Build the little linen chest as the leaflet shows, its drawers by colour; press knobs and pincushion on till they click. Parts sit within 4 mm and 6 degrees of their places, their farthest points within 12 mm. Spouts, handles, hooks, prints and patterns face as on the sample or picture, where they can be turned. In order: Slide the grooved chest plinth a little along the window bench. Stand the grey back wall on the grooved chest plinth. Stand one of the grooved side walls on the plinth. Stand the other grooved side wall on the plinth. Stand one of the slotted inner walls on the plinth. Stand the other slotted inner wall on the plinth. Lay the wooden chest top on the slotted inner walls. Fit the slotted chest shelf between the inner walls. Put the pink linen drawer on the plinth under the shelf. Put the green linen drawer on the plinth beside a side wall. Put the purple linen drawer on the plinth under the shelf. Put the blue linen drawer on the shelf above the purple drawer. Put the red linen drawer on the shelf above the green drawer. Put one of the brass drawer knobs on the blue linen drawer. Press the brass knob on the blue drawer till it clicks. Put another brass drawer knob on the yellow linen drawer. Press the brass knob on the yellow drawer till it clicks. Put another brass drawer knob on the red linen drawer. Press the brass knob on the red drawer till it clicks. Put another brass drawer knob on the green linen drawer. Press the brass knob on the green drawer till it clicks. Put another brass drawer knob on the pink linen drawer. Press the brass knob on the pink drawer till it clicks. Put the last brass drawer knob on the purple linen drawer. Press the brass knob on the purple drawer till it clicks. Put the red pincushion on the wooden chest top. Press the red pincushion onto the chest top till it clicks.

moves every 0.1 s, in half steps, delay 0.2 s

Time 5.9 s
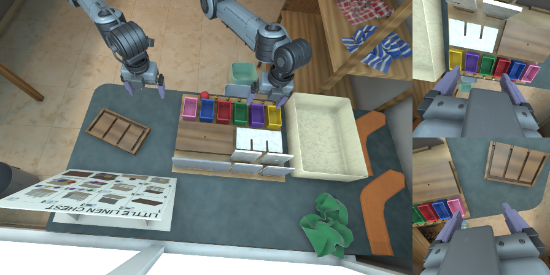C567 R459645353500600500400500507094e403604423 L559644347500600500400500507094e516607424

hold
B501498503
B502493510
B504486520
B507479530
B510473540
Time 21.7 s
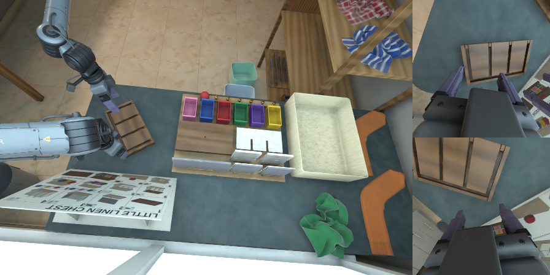C567 R426679313491599512582514445080e375574276 L419677361521596483527478406080e390600447

R501462499e500464500 L501462499e500464500
R501452499e499458499 L501452499e500460500
R500450500e498456496 L500450500e500458500
R500458500e499458499 L500458500e500460500
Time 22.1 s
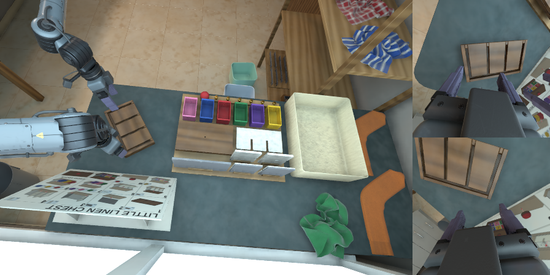C567 R426671313491599512582514445080e375567275 L420669361521596483527478406080e389593447

R500462500e500460500 L500462500e500460500
R499462501e500460500 L500462500e500460500
R500460500e500460500 L500460500e500460500
R500460500e500460500 L500460500e500460500
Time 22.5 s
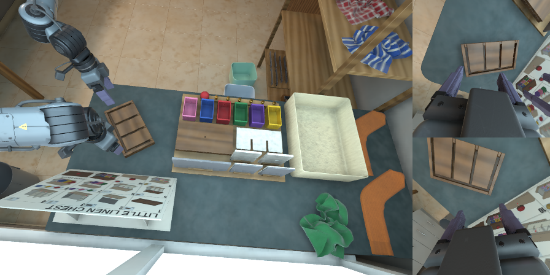C567 R426662313491599512582514445080e375558275 L419660361521596483527478406080e389584446

R500468500e500462503 L500468500e500460500
R500482500e502472504 L500482500e500468500
hold
hold
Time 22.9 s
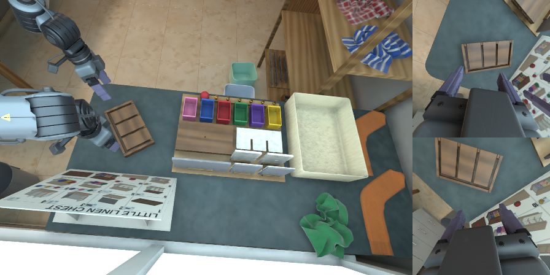C567 R426655313491599512582514445080e375550276 L420653361521596483527478406080e389576446

hold
hold
hold
B500501499
B501505496
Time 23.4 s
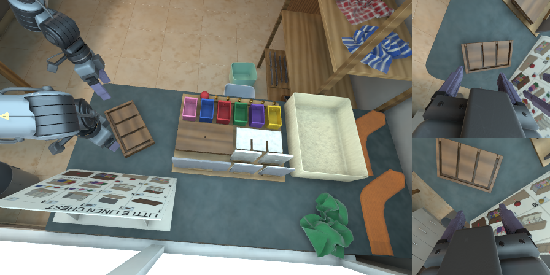C567 R426655313491599512582514445080e375550276 L419653361521596483527478406080e389576446

B503509491
B505514486
B507519482
B509524478
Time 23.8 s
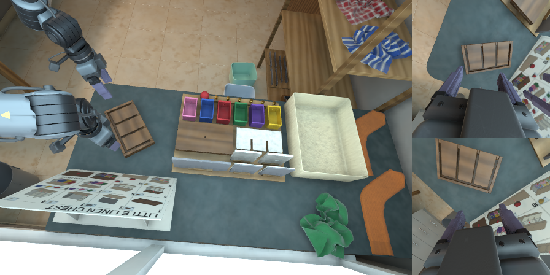C567 R427655313491599512581514443080e376550278 L422653361520596483525478406080e394576448

B511528474
B512532470
B513536466
B515540462
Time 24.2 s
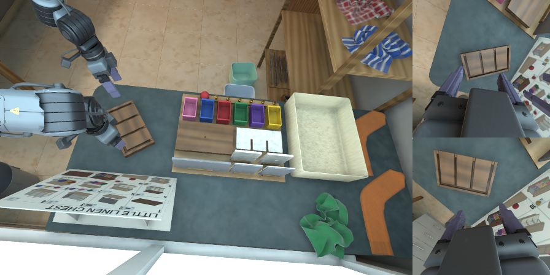C567 R433655316492599513576514437080e378550284 L431653364519596481517478404080e410576452

B517544458
B519547454
B520550452
B521553449
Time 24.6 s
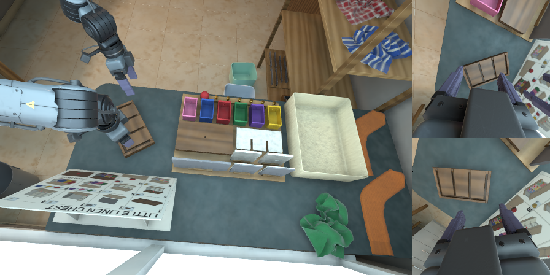C567 R441655318494599513567514428080e383550294 L446653367517596479505478403080e436576457

B523556446
B524559443
B525561441
B526563439
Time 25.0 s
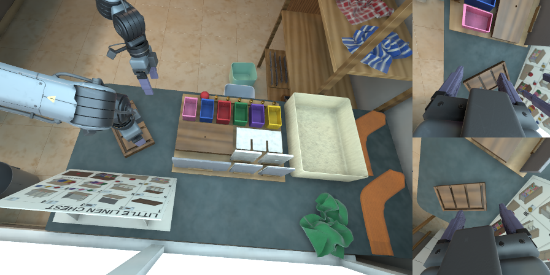C567 R454655320497599514553514416080e391550306 L467653367512596476486478403080e470576458

B526564438
B527565437
L500500500 B527566436
B528567435
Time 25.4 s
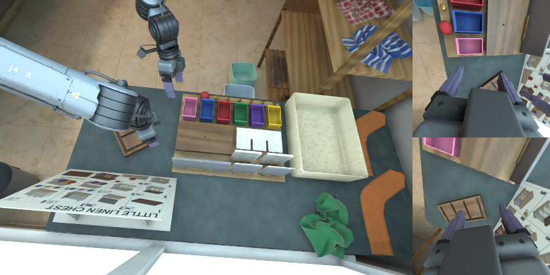C567 R467655320500599515535514408080e403550318 L489653363508596474468478408080e509576451

B528568434
B528568435
B528567435
B528567435
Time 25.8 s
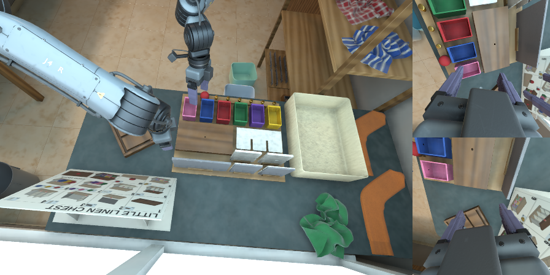C567 R479655317502599515519514403080e417550327 L509653355503596473452478415080e549576437

B527566436
B526565438
B526563439
B525561441
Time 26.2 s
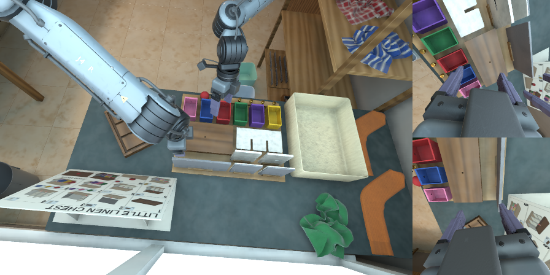C567 R492655311505599514499514401080e433550334 L528653343498596473436478426080e583576415

B524559443
B523556446
B521553449
B520551451
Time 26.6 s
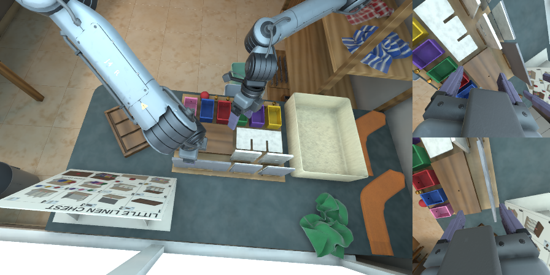C567 R502655304507599513482514403080e448550337 L543653329493596474424478439080e610576390

B518548454
B517544458
B516540461
B514536465
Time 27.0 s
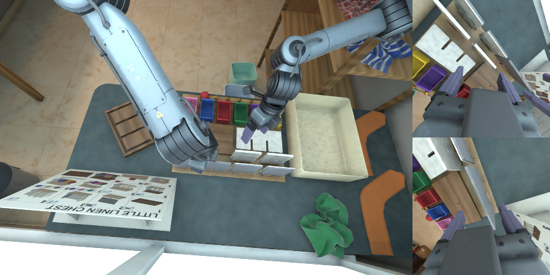C567 R509655297509599512468514406080e460550337 L553653316489596476416478450080e629576367

B512532469
B510528473
B509524477
B507520482
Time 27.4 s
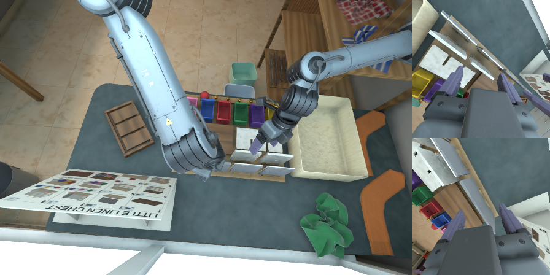C567 R513655292510599511458514410080e468550337 L559653305487596477411478459080e639576350

B505515486
B503510491
B502505495
hold
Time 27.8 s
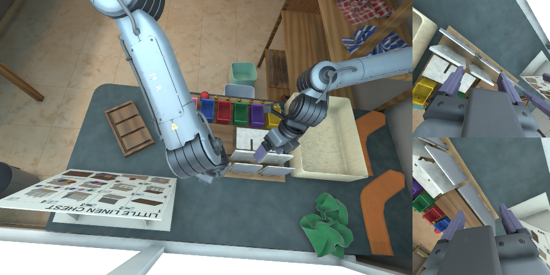C567 R515655289511599510455514412080e472550336 L562653301486596477410478463080e643576341

hold
hold
hold
hold
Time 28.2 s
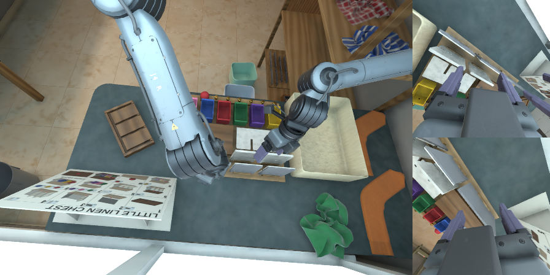C567 R515655289511599510454514412080e472550336 L561653301486596477410478463080e643576341

R486502509499494501460 L514498488
R469506518497486503460 L532494475500504500500
R450506530492474506460 L557492457500512494500
R436506536489464509500 L575488444500520492500
R433510539489460509500 L584484437500526492500
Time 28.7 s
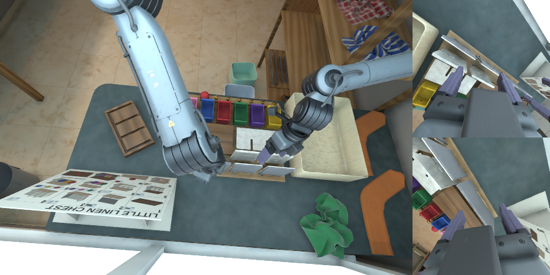C567 R508656293507599508464510407080e468548340 L569652296487597478408480467080e650575338

R440516534487462507464 L593484431498530490500e589482461
R458520524490472505500 L594484429497532489500e585474471
R478522512496484502500 L591482429497532489500
R492516503499494501500 L593482428495530490500
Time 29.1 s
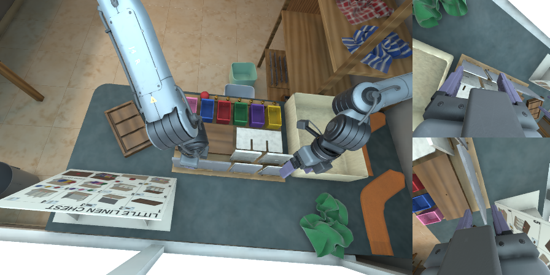C567 R496659300501600501488501401040e461545349 L586649283489597479402485485080e668571331

R499506501 L593484428495530490500
L591486429495532490500
L590488428494530492500
L587492434494526492500
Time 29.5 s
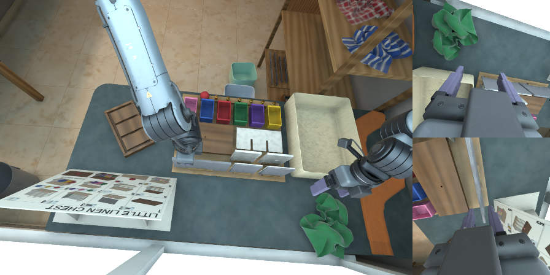C567 R495661301500600500493500400032e462545350 L609645265492597479401494512080e672565340

L579498442496524493500e473512502
L555508459496514496500e490512488
L532516475499506499500e498508487
L511514491e500506492
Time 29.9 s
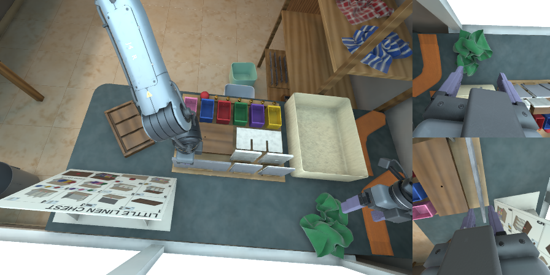C567 R495661301500600500493500400032e462545350 L625644253493597476404500528080e666567343

hold
L500500500
hold
hold
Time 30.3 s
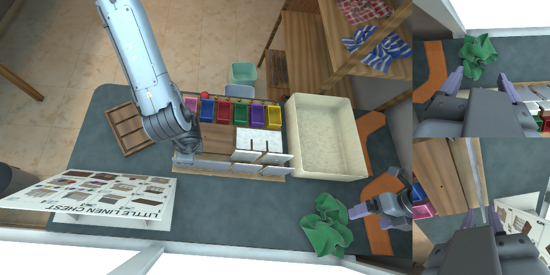C567 R495661301500600500493500400032e462545350 L627646252492597476404500529080e666568342

R500512500
R500526500
R501538501
R500544500
R500538500
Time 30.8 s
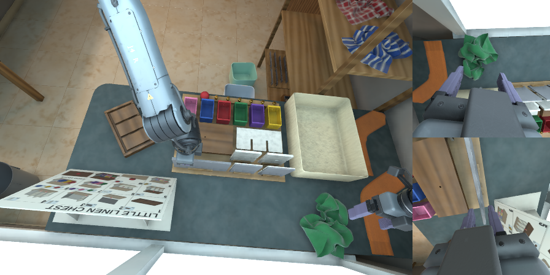C567 R494665301500600500493500400032e464548349 L627646252492597476404500529080e666568342

R500526500
R499514501
hold
hold
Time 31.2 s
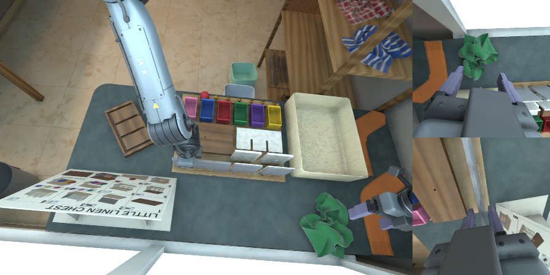C567 R494673301500600500493500400032e467551348 L627646252493597476404500529080e666568342

R500500500500500500468
hold
hold
hold
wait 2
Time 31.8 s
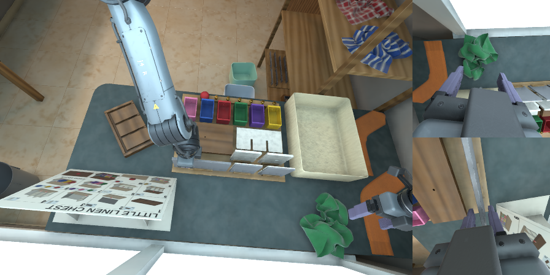C567 R494673301500600500493500400015e467551348 L627646252492597476404500529080e666568342

hold
hold
R500496500
R500480500
R497464500e480476503
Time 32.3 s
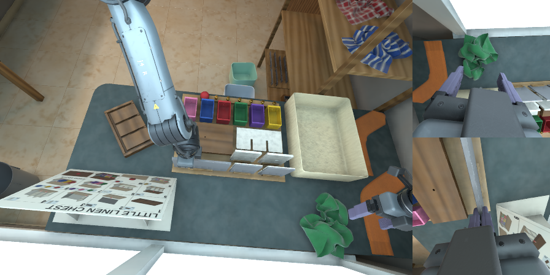C567 R494672301500600500493500400007e467551348 L627646252492597476404500529080e666568342

R486454506501502499500
R474450516501506499500
R446462534500516500500
R418476546499526499500
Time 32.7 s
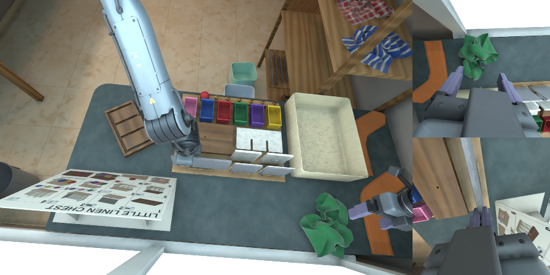C567 R491663303500600501491501400007e461545351 L627646252492597476404500529080e666568342

R401488555499534499500
R398494558500536500500
R400498560500536500500e480472556
R398500558500538500500
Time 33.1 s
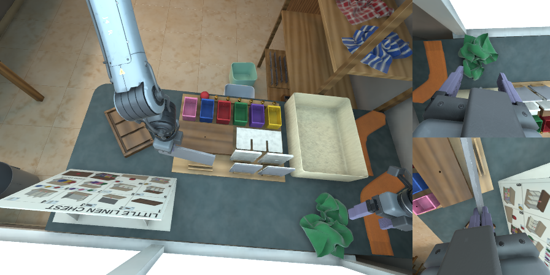C567 R471659314500600500467500405007e454539366 L627646252492597476404500529080e666568342

R396502558500538500500
R400504560500536500500
R399504561500538500500
R397504560500538500500
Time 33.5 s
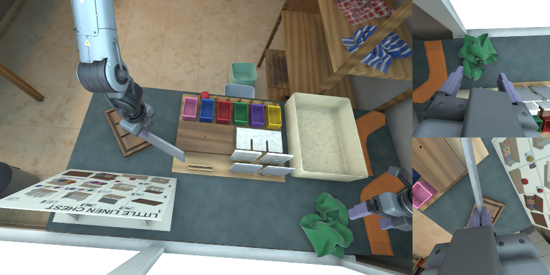C567 R449660327501600500442500419007e452534377 L627646252492597476404500529080e666567342

R398506558500538500500
R398508555500536503500
R405512554500530503500
R418514546500524500500
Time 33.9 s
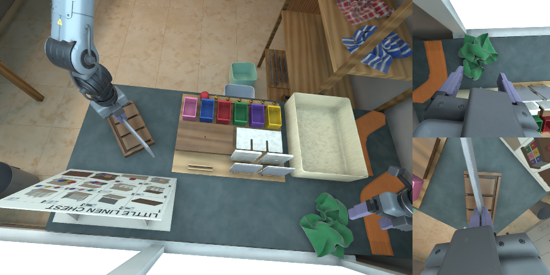C567 R426661340500600500421500439007e452535381 L627646252492597476404500529080e666567342

R444518533500516500500
R471518516
R487512507
R494506503
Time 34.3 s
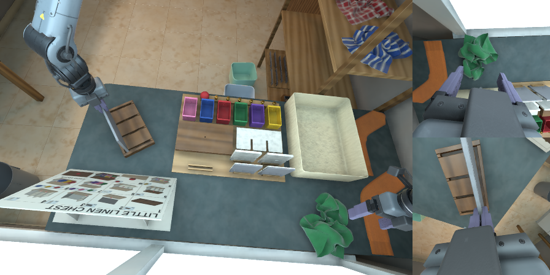C567 R413665348500600500414500449007e454539376 L627646252492597476404500529080e666567342

hold
hold
hold
hold
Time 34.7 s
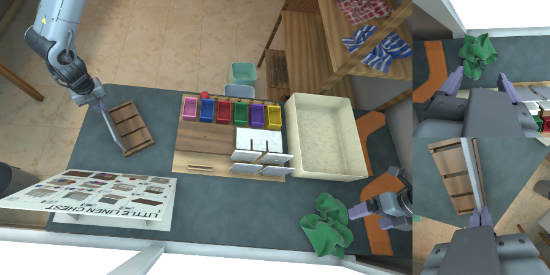C567 R412666348500600500414500449007e455540375 L627646252492597476404500529080e666567342

hold
R499506499
R497514497
R500518497
R500516500501502499500
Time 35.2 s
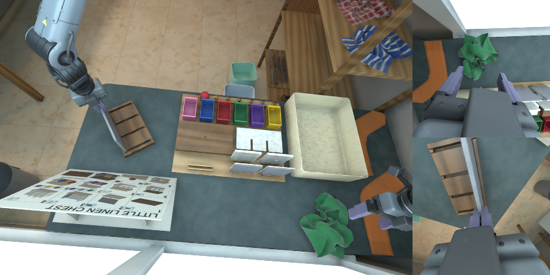C567 R412668348500600500414500449007e456542374 L627646252492597476404500529080e666567342

R499516501
R500514500
R504516501
R507520504
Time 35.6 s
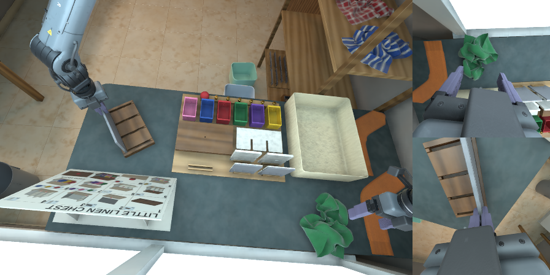C567 R412671348501600500414501450007e458545369 L627646252492597476404500529080e666567342

R509516503503498500500
hold
hold
hold
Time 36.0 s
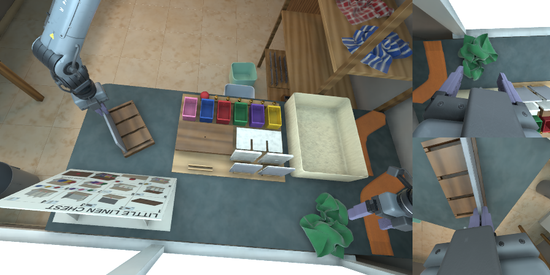C567 R412672348501600500414501449007e459547368 L626646252492597476404500529080e666567342

R509514505500500500525
hold
hold
hold
hold
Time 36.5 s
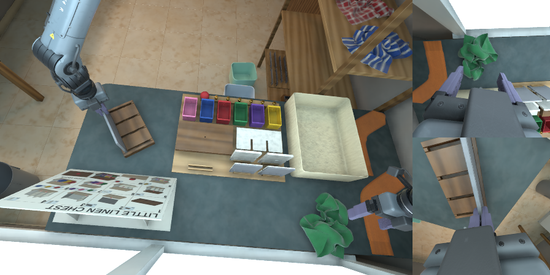C567 R412672348500600501414501449012e459547368 L626646252492597476404500529080e666567342

hold
R494486500500500500500
R496470499
R497452494e466448539
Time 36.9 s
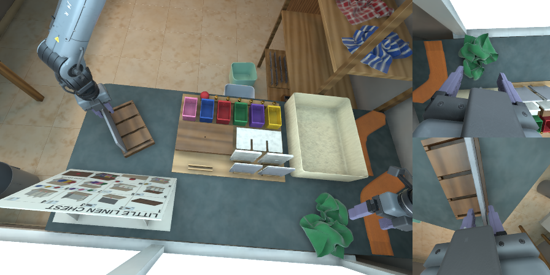C567 R413673348501600501414501449032e459547368 L627646252492597476404500529080e666567342

R501442493
R524446487499498499500
R557460474499494499500
R588476465500488500500
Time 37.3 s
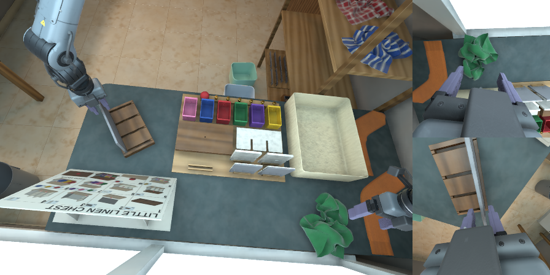C567 R413662347500600500414501449032e452536378 L627646252492597476404500529080e666568342

R605486459500482500500
R612492457500476500500
R613496458501474499500
R616498458500474497500e500504486
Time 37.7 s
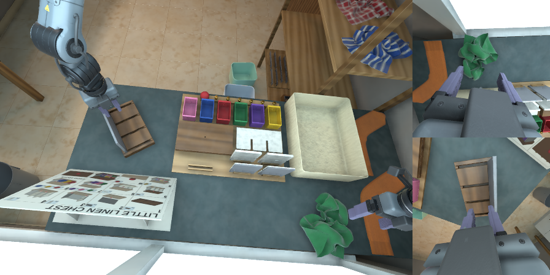C567 R433657339500600500420500440032e451531385 L627646252492597476404500529080e666567342

R615500457499474499500
R611500459500476500500
R613502458500476500500
R613502458500474500500
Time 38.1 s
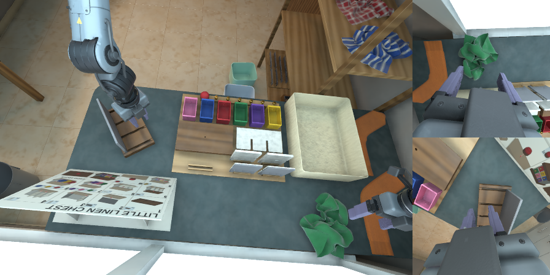C567 R461657329500600500435501424032e452534381 L627646252492597476404500529080e666568342

R615502460500474500500e514530447
R613502458500474500500
R612502457500474500500
R612504460501476499500
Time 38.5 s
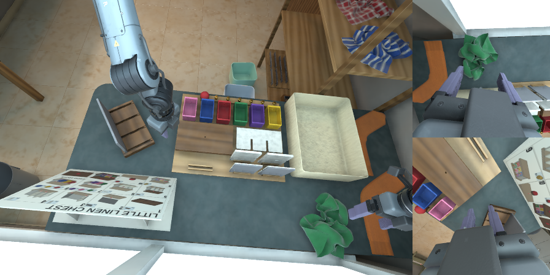C567 R483657321500600500449500414032e455541370 L627646252493597476404500529080e666568342

R615504460501476499500
R613504458500474500500e544536424
R612504460500474500500e551534422
R612504457499476499500e560534425
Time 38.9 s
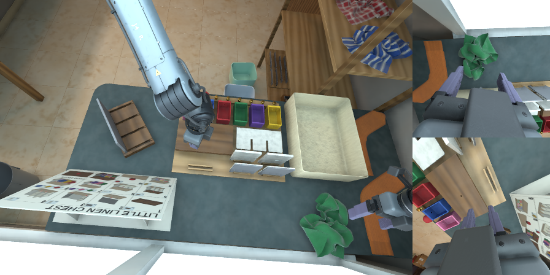C567 R512658311500600501470501405032e464550354 L627646252493597476404500529080e666567342

R613506458500476500500e568534424
R609508460500478500500
R601512463500484500500
R580514471500490500500
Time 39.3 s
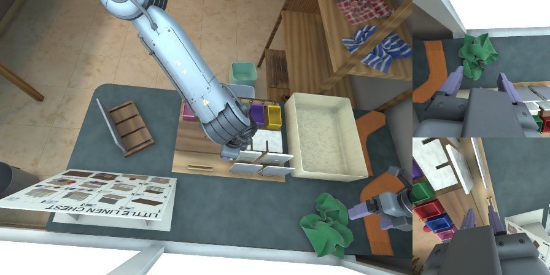C567 R533659303500600500486500401032e479557338 L627646252493597476404500529080e666567342

R553518481500494500500
R525516491
hold
R500500500
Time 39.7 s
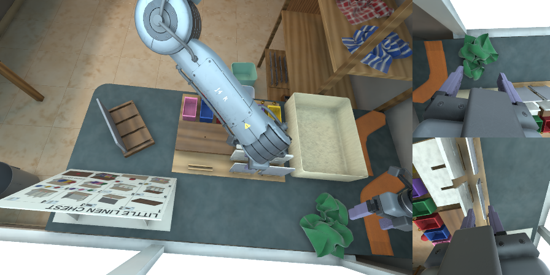C567 R549663297500600501493501400032e490561331 L627646252493597476404500529080e666567342

R500500500
hold
hold
hold
R500520500
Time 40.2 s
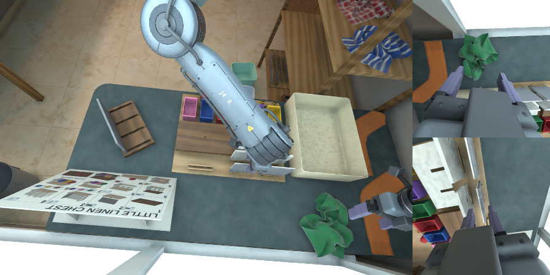C567 R549663297500600500493500400032e490561331 L627646252492597476404500529080e666567342

R499538499
R500544500497500500500
R500540500
R500524500
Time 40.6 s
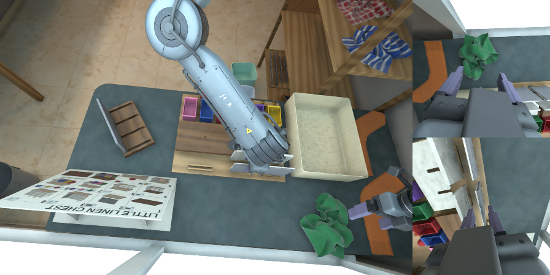C567 R549670297500600500492500400032e492563332 L627646252493597476404500529080e666567342

hold
hold
hold
R500500500500500500468
hold
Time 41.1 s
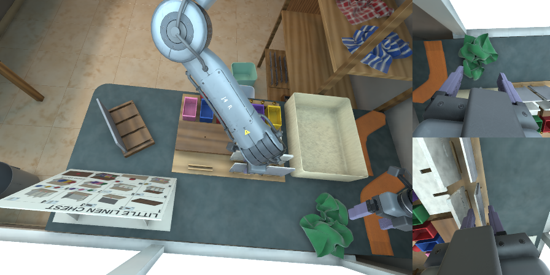C567 R549673297500600499492499400032e494564332 L627646252492597476404500529080e666567342

hold
hold
hold
hold
hold
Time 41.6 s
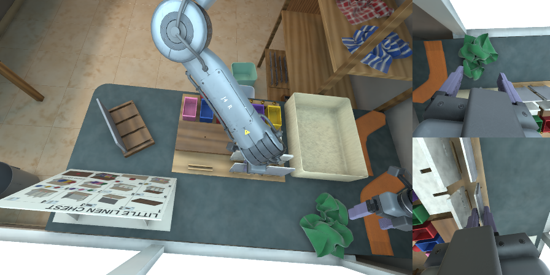C567 R549673297500600499492499400008e494564332 L627646252492597476404500529080e666567342

hold
R500488500
R500470500
R492458503e476484496
R476454511500504500500
